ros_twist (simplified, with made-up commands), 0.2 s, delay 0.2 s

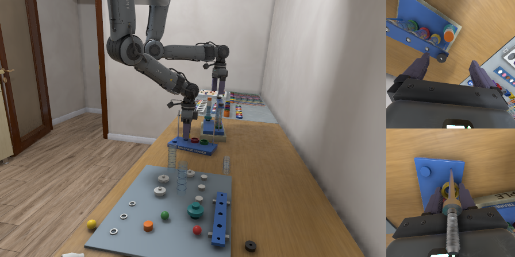R 198 88 50, 0 0 -100, -5 100 0, 39. L 310 386 222, 0 0 -100, -42 91 0, 94. Base. Camera 375 -958 428, -13 94 -31, 99 16 6

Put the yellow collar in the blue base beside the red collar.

right_twist: {linear: {x: -0.005, y: -0.003, z: -0.028}, angular: {x: 0.01, y: -0.04, z: 0.00}}
right_gripper: {position: 0.033}
left_twist: {linear: {x: 0.000, y: 0.000, z: 0.000}, angular: {x: 0.00, y: 0.00, z: 0.00}}
left_gripper: {position: 0.094}
cmd_vel: {linear: {x: 0.000, y: 0.000}, angular: {z: 0.00}}
